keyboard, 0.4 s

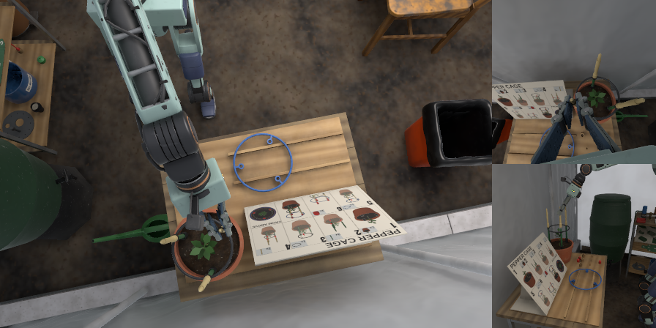R -54 703 -23, 21 84 -51, -92 -1 -40, 10. Base. Camera 1097, 0 99 17, 100 0 0

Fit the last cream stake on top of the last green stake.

> f16 s1 x10
